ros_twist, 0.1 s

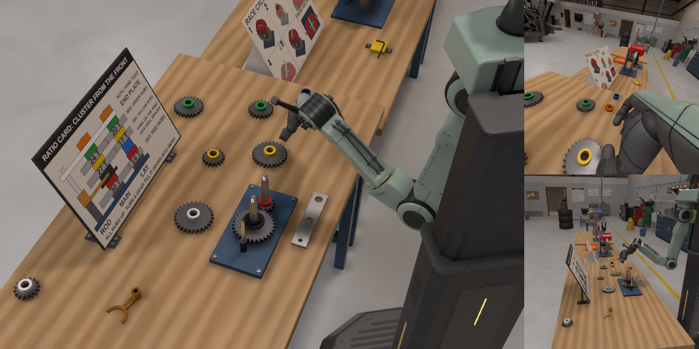R 460 302 116, 20 36 -91, 86 -51 -1, 24, tips 22 26 128, 22 87 131, 8 52 89, -13 49 80. Base. Camera -890 592 1464, 66 -11 -75, -16 -99 0

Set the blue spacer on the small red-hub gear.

twist: {linear: {x: 0.193, y: -0.106, z: -0.072}, angular: {x: 0.01, y: 0.08, z: -0.58}}
gripper: {position: 0.025}
thumb: {thumb_x: 0.000, thumb_y: 0.000, thumb_z: 0.000}
index: {index_x: 0.000, index_y: 0.000, index_z: 0.000}
middle: {middle_x: 0.000, middle_y: 0.000, middle_z: 0.000}
ring: {ring_x: 0.000, ring_y: 0.000, ring_z: 0.000}
cmd_vel: {linear: {x: 0.000, y: 0.000}, angular: {z: 0.00}}
